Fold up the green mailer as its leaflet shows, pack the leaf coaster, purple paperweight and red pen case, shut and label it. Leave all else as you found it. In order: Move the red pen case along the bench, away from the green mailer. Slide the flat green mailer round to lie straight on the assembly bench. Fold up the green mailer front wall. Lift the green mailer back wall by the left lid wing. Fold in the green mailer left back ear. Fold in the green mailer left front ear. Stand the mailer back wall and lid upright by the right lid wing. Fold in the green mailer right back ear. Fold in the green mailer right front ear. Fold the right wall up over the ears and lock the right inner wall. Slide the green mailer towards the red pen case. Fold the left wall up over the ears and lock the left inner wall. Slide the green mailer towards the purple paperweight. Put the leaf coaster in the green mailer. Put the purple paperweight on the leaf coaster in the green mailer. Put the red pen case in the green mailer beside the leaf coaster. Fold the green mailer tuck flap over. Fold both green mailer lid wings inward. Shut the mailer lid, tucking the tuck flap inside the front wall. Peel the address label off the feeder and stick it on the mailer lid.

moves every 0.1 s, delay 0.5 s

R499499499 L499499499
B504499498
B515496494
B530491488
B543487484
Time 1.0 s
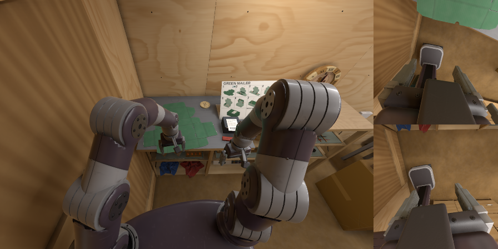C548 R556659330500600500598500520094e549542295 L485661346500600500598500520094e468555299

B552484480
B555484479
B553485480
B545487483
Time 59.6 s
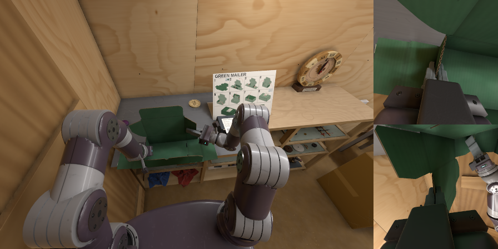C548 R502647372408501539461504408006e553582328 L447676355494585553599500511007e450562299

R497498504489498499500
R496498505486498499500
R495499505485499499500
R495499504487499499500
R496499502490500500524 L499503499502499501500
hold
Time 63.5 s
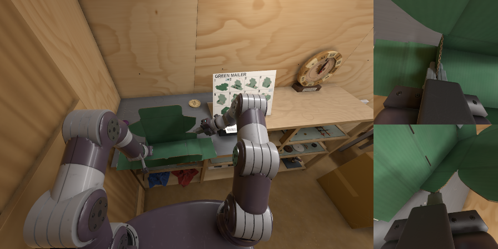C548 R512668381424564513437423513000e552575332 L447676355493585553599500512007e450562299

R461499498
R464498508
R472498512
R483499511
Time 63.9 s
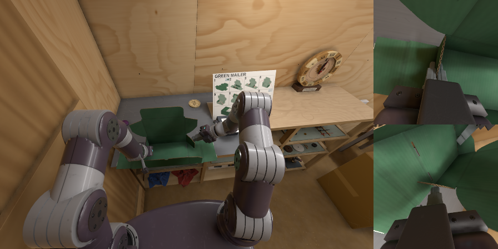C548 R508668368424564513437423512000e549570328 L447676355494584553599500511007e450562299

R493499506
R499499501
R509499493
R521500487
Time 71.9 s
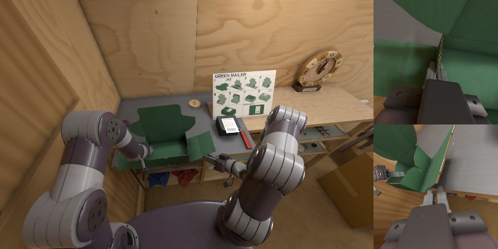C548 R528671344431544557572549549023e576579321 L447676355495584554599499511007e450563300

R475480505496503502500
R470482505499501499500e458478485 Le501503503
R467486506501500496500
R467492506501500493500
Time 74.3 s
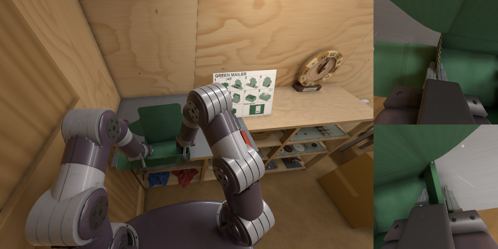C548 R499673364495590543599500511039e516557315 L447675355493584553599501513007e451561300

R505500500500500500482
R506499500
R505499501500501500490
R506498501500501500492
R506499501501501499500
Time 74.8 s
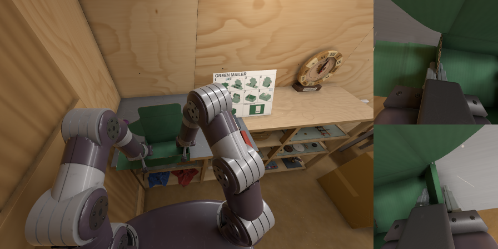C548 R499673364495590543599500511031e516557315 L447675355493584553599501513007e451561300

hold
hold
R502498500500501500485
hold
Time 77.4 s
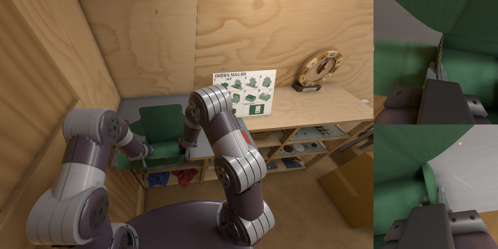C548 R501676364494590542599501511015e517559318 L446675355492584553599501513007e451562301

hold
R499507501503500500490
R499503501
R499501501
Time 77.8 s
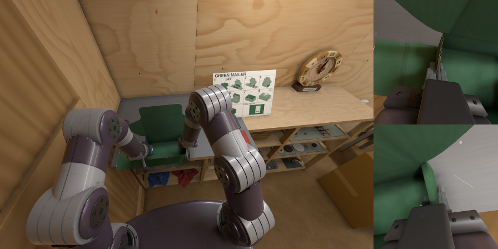C548 R501676364494591541599501511015e517559318 L446675356492584553599501513007e451562301

R499499501 L499504499501501499540
L499504499501501499540
R499499501 L499503499501501499529
L499503500
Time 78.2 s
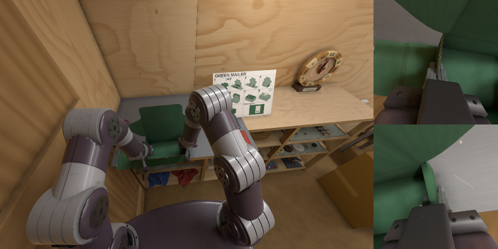C548 R501676364494591541599501512014e517559318 L446675355492584553599501513007e451561300

L499502500
L500494500
L500483500
L500471499
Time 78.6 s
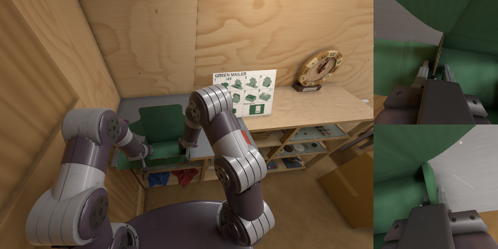C548 R501676363494591542599501512014e517559317 L446675355492585553599501513047e451561300

R500500501502501500500 L501466496
R502500501 L502465492502501499500
R505500501 L504467486503503499481
R514500501 L506478480505507497500
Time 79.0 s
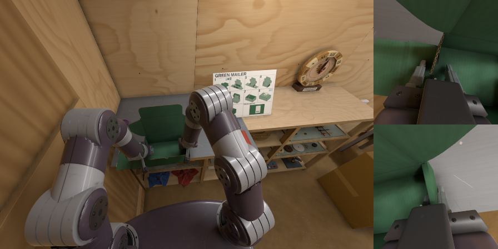C548 R502676363494591542599501512013e517559317 L447673354493585553599500512050e451559298

R522500501 L509489476508510495500e493491479
R530500502 L514500473510514492486e490498493
R539500503501501500500e513500503 L520511471512518490500e486510507
R547500502 L525521470513519489483
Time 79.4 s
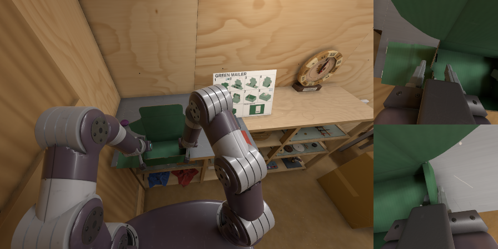C548 R502676363494590542599501511013e518559317 L447660352495583555599499511050e451550286

R549500503 L527525474513518489500
R548500503 L527528477512517490500
R546500502 L525529478512516491500
R541500502 L522530480511513492500
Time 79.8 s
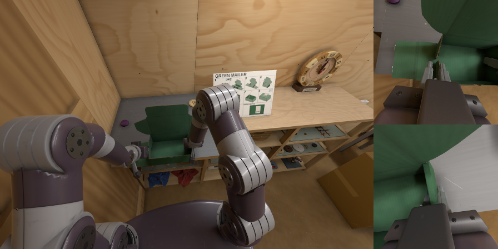C548 R510676364494590543599501512013e523559318 L450656344507577563600493498017e449548280

R533499502501501500500 L517531484509510494500
R524499501 L512532490506508496500
R512499500 L505531498
R504500500 L501526506
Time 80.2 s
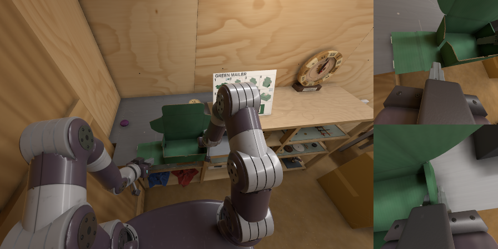C548 R529676366495590543599501511013e536558320 L461666333535562570594481470000e441561290

R501500500 L498517513
L497508516500500500500
L498502515
L499500510
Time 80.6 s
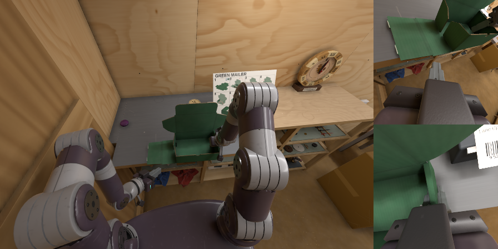C548 R544676367495590543599501510013e546558320 L469680327552549570585478453000e432587301

L499499504
hold
hold
hold
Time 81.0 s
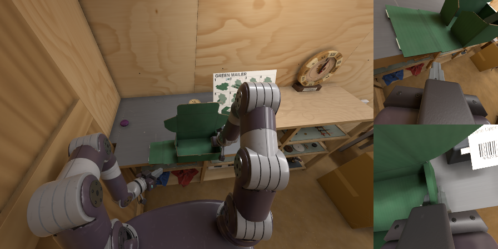C548 R544676367495590543600500510013e547558320 L468686332552548570585477452000e433591304

L500498499
R499499499501499500500 L499496499
R499499499501498500500 L498490499500499498500
R500500499500498500500 L498483500499498495500
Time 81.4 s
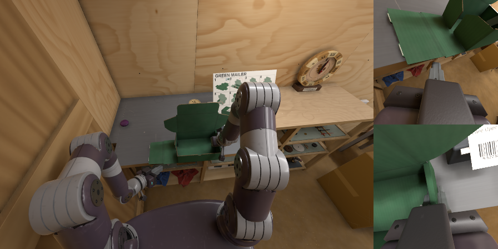C548 R544676367495590543600500510013e546558320 L468686335552548570585477452000e434591304

R500500499500498500500 L500473501497495491500
L501467503495493487513
L503466505491490483500
L504469506487488479521
L506475506484485477500
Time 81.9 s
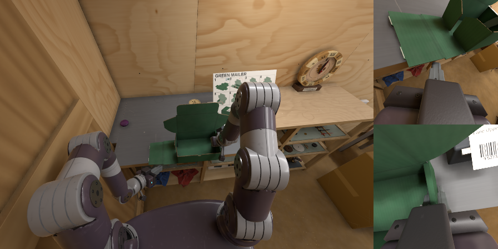C548 R544676367495590543599500512013e547558320 L467683335553548570585476453000e433587303

L506481506481484477518
L508483506482485479500
L510483507486488483523
L515481509491492490500
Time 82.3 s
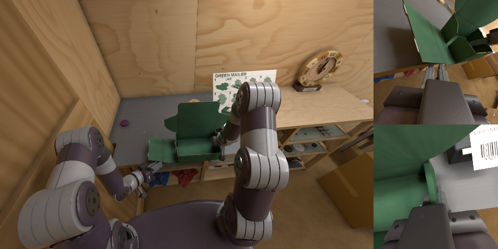C548 R544676367493590543599502512013e547558320 L468671336553545572583454467021e435575300

L521480511495496495500
L527482512498499500500
L529485513500500503500
L530490513500500506500
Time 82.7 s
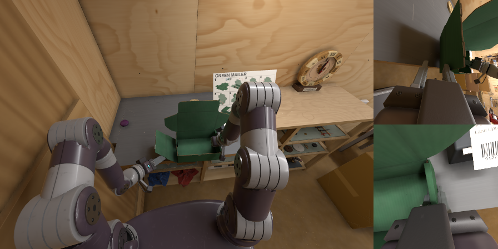C548 R544676367494590542599501512013e547558320 L471663339552547572568426499053e441566298

L528497513499500509503
L524504514498501514503
L519509514496502519500
L513513514494502523500
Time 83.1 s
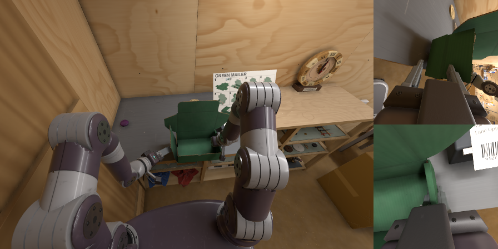C548 R544676367494590542599501512013e547558320 L480656344550549571563423508062e452558294

L507515513493502526494
L502517512491503527500
L500518511490503526493
L499517510490502522500
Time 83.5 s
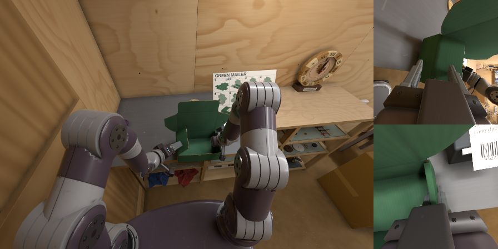C548 R544676367494590542599501512013e547558321 L490655349544556570573432509064e460556292

L497517508490501518500
L495517508491501515490
L494516508492501512500
L494515508493500509500
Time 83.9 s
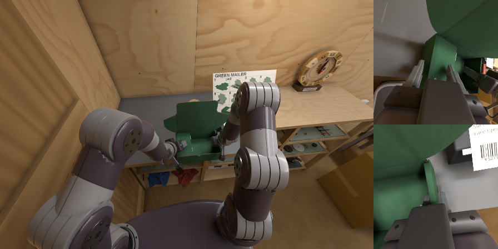C548 R544676367495590543599500512013e546558320 L493662356520577561594467512052e471556293

L494510506496500506497
L495505503498500504500
L497502501
hold
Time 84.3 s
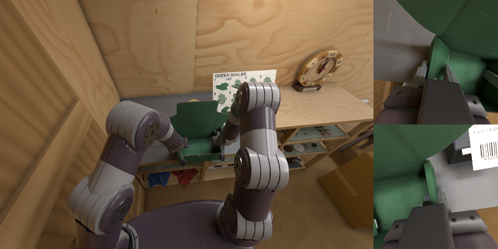C548 R544676367495591542599500512013e546558320 L493668359503586550599490512042e476558299

hold
L495499499500499499492
L492499498500499499483
L492499498
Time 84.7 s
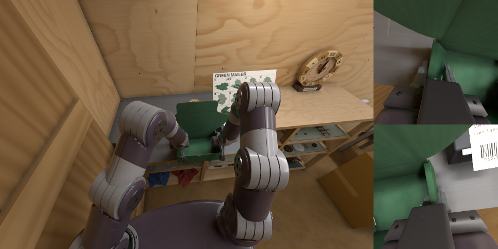C548 R544676367495590543599500512013e546558320 L492672362494590544599501512039e478562304

L491500498500500502490
L492499498500500502490
L493499498
hold
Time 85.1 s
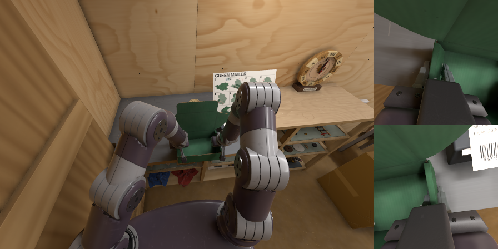C548 R544676367495590543599500513013e546558320 L491672362495590544599500512033e478562304

L495500498500499502497
L496499498500499501491
L496499498500500501492
L497499499500500501493
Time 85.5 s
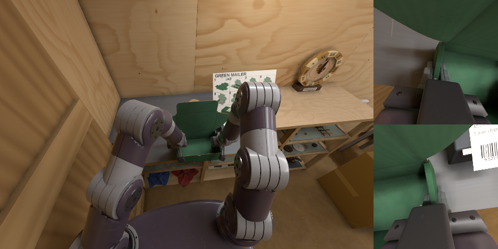C548 R544676367494590542599500512013e546558320 L489672362496590544599498512018e476561304

L497499499500500501493
L497499499500499500494
hold
hold
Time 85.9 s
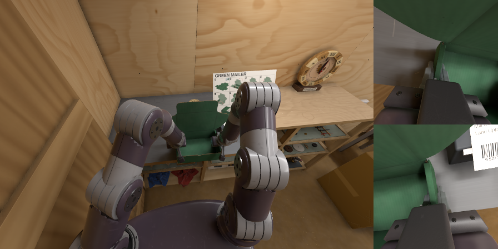C548 R544676367494590543599500513013e546558320 L488672362496590544599499513014e476561304

hold
hold
L498500499500499500509
L499503499
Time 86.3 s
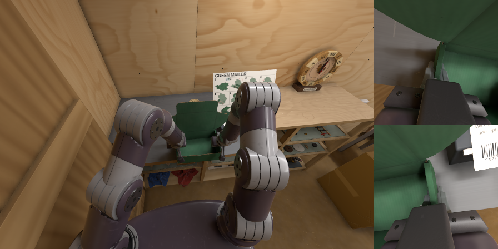C548 R544676367494590543599500513013e546558320 L488672362495590544599500512013e476561304

L500506499
L499508499
L499509499500500500509
L499509499
L499507499
L499508498
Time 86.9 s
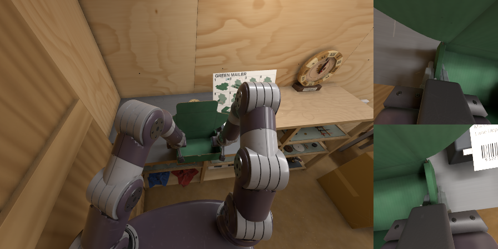C548 R544676367495590543599500513013e546558320 L488672362495590544599500512014e476561304

L499510499
L499510500
L499511500
L499510500
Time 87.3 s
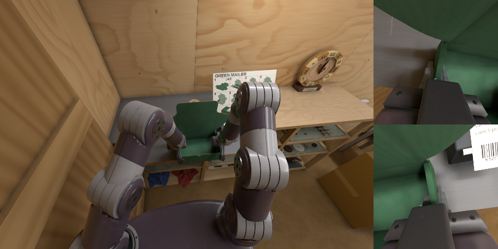C548 R544676366495591542599500512013e546558320 L488675362495590544599499512015e477563305

hold
L499509500
L499508500
L499508500502500502500
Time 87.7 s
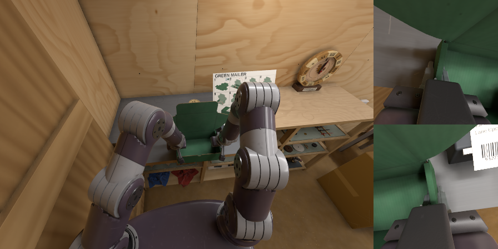C548 R544676367495591542599500512013e546558321 L488676362496591542599499513014e476564306

hold
hold
hold
R499499501 L498505500502500502490
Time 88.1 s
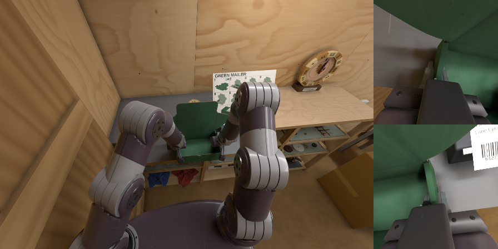C548 R544676367495591542599500512013e546558320 L488676362496591542599498513014e476563306

R497499502 L497502502
R493499506 L492499506
R488499511 L486497512
R481499517 L480497518
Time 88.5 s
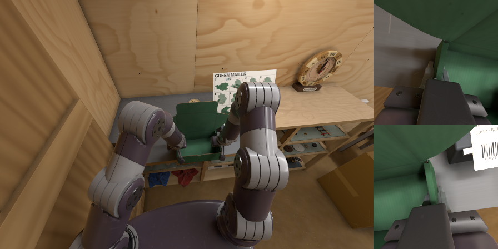C548 R544676367495591542599500512013e546558320 L488676362496591542599498513015e476563306

R477500520 L476497520
R476500522501499500500 L475497520
R477500521 L476497520
R478500521 L477497520501499500500
